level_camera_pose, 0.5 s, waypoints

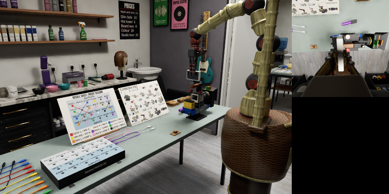R 350 258 1573, -1 100 1, 72 0 70, 17. Base. Camera 629, 0 27 96, 100 1 0
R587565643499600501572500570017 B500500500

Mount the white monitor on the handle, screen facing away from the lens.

R588569643500600501572500570008
